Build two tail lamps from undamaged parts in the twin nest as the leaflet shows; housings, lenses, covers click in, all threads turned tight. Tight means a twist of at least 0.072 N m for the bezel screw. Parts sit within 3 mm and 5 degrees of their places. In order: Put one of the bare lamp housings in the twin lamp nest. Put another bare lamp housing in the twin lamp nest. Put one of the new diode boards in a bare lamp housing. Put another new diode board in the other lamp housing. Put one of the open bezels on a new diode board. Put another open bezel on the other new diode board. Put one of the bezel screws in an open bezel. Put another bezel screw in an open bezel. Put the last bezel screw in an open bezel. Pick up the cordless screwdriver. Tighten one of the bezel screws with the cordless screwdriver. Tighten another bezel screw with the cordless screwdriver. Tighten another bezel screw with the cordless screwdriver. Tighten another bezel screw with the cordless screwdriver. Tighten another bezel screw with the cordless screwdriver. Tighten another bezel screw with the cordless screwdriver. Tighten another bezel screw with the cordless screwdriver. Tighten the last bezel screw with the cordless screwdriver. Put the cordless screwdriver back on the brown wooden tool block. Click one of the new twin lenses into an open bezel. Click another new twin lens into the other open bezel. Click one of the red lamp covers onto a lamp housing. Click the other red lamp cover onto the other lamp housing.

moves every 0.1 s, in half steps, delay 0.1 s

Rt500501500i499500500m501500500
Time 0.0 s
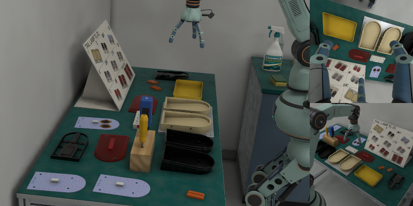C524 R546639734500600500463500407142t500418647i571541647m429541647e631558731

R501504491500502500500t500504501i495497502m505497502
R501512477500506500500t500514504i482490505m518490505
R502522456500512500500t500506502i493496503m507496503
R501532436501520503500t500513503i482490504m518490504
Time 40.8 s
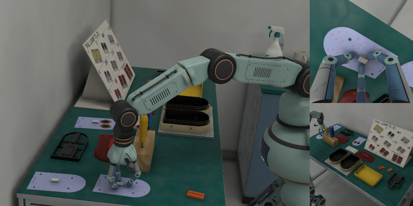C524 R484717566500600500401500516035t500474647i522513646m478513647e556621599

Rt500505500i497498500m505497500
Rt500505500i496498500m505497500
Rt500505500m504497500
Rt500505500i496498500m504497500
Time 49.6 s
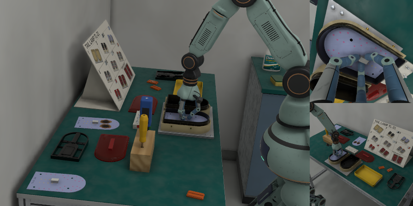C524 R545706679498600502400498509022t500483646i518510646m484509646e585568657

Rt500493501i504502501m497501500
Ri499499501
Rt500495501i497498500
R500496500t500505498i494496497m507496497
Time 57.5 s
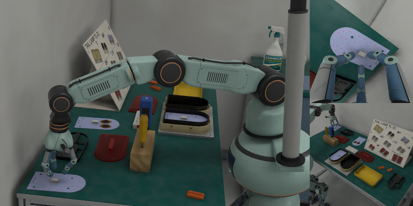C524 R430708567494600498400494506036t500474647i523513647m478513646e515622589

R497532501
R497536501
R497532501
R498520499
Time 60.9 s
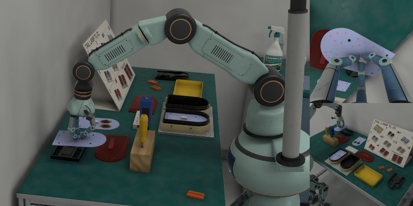C524 R445695612493600498400493507011t500487645i512506646m488507646e525590613

R547484600t500508496i485494492m514493492
R551486598501502498500t500507496i486495493m513494493
R556486594t500506497i488496494m511495494
R560486592t500507497i486495493m513494493
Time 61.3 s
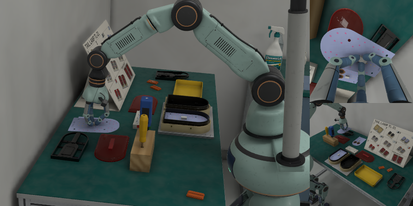C524 R456692633493600498401493508011t500487645i512506646m488507646e532581622

R564486589t500506497i488496494m512495494
R567486587m511496494
R571486585501502498500i487496493m512495493
R573486581i487496494m512495494
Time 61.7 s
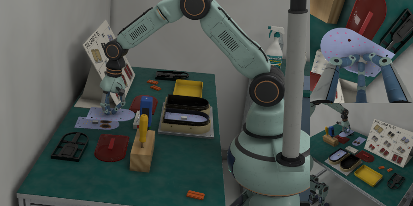C524 R471689652493600498401493509012t500487645i512506646m487507646e541574630

R575486580t500507496i486495493m513494493
R577488579t500509496i484494492m515494492
R579488576500502500500t500509495i484494491m516493491
R582488572
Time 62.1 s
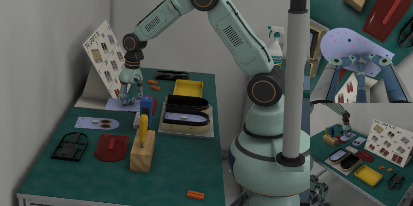C524 R487686669493600498401493509011t500487645i512506646m488507646e550568636

R583488571t500507496i485495492m514494492
R584490569t500506497i487496493m513495493
R586490570t500507497i485495492m514494492
R588488570t500509496i483494491m516493491
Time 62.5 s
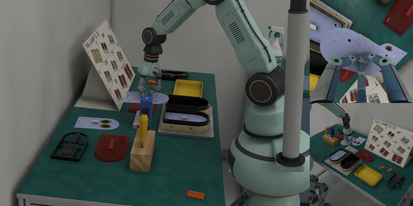C524 R506684685493600498401493510011t500487645i512506646m488507646e558564641

R588488570501502498500
R588490570
R585492567
R588498567
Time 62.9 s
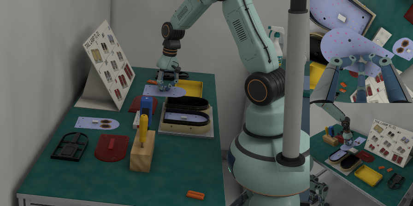C524 R525682700493600498401493510011t500487645i512506646m488507646e566562647

R588506567
R583520566
R578538563
R559554548501502498500
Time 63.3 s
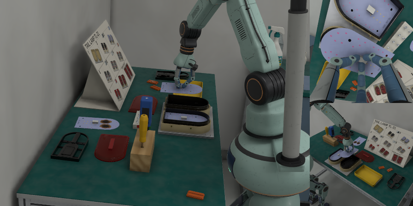C524 R543686714493600498401493510011t500488645i512506646m488507646e571564656

R538564530
R517556514
R505538503
R502520501t500506497i485496493m514495493
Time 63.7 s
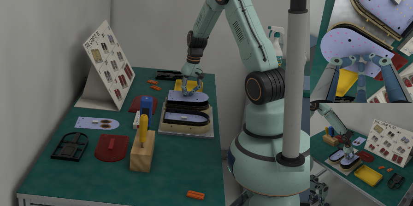C524 R548697718493600498401493511011t500487645i512506646m488507646e570570664

R500508500t500504498i487497494m512496494
hold
hold
R500500500
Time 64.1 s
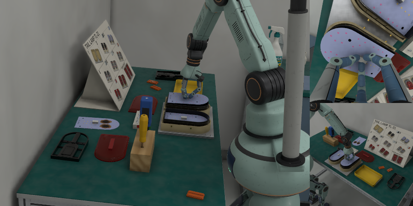C524 R548699718493600498401493511012t500487645i512507646m488508646e570570664

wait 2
R500504500493500503500
R502512501488500507500
R502524501490500508500
R502532501
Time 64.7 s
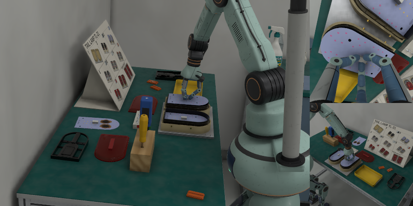C524 R548701718490599493401491512012t500487645i512507646m488508646e571573668

R500528500499500502500
R500520500t500504498i491495495m508495495
R500510500t500501500i493496496m507496496
Rt500501500i491495495m509495496
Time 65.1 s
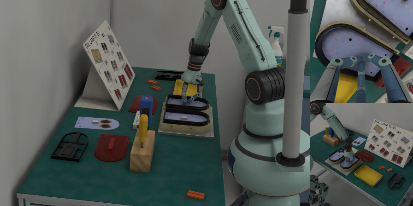C524 R549705718489599492401490512006t500491643i511505645m489505645e570575670

Rt500502499i489494494m510495495
Rt500504498i488494492m512494493
Rt500505497i486493491m513493492
Rt500504498
R500508500
Ri486493492
Rt500503499m513495493
Rt500499501i491496495m508497496
Rt500491503i501502499m499503500
Rt500485505i508506502m492507502
Rt500483505i510507502m491508502
Rt500484504i510507502m490507502
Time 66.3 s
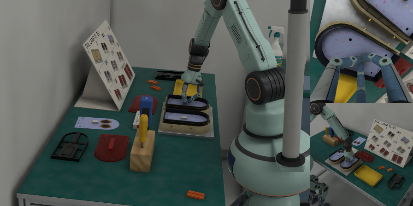C524 R549706718489599492401490512016t500484645i514507645m486508645e570576670

Rt500493502i505504501m495503501
Rt500495502i501501500m499500500
Rt500496502
hold
R500502500t500495502
R500492500
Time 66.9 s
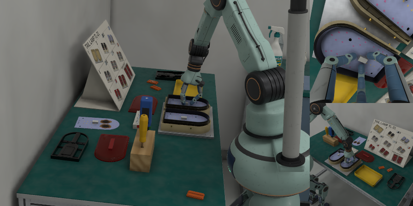C524 R548706718489599492401490512030t500478646i520512647m480512646e570575670

R500480500
R500476500t500499501
R500478500t500502499
R500488500t500503499
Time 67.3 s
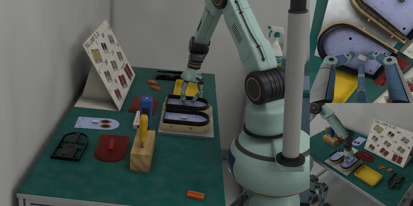C524 R548702718489599492401490512033t500474648i520512647m480512646e571573668

R500494500
hold
hold
hold
